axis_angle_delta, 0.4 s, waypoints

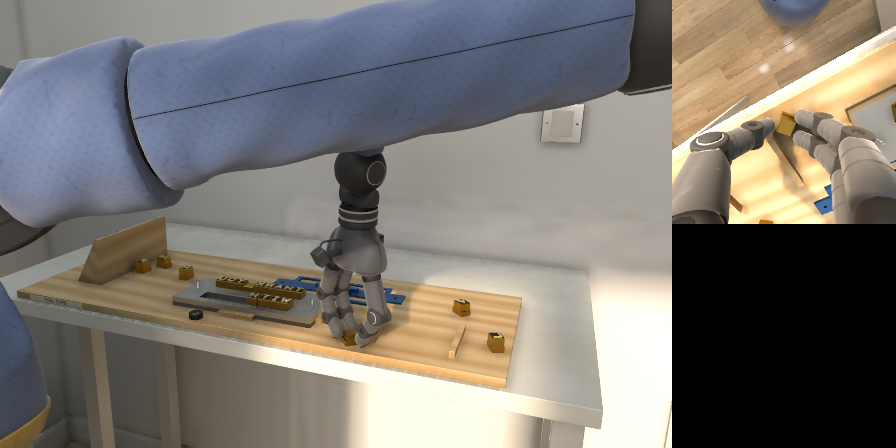R 566 -366 42, 4 4 -100, 45 89 6, 24, tips 0 -23 176, 15 23 178, -15 24 178. Base. Camera -232 -723 447, 87 42 -26, 44 -90 1

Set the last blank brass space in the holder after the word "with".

position: -0.4 0.3 -0.2; rotation: 0.30 -0.95 -0.03 0.1; gripper: 2.5; thumb: 0.0 -0.1 0.1; index: 0.0 -0.2 0.1; middle: 0.0 -0.1 0.0
base: 0.0 0.0 0.0
